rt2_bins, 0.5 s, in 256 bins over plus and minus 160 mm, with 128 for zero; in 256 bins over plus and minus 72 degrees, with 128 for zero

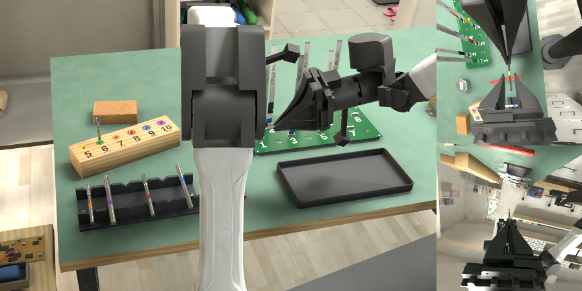R 430 -2 154, 26 94 -21, -96 24 -13, 4. L 436 36 177, 3 -43 -90, -96 24 -15, 20. Camera -244 478 721, 71 -37 -60, -43 -90 5

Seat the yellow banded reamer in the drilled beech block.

0 128 128 128 128 128 128 255 129 128 125 128 128 129 185
